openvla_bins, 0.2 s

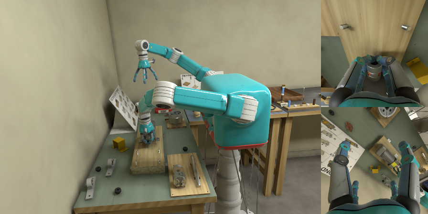R -98 -180 1315, 9 94 33, 0 33 -94, 126, tips 0 -73 123, 72 0 123, 0 72 123, -72 0 123. L -70 196 1136, 10 90 42, -67 37 -65, 26, tips 0 9 123, 7 0 123, 0 -30 127, -30 0 126. Base. Camera 634, -8 -94 -33

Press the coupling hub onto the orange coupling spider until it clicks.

128 128 128 128 128 128 255 128 128 128 128 128 128 128 128 128 128 128 128 128 128 128 128 128 128 40 128 133 128 133 128 128 128 116 131 116 128 130 128 128 128
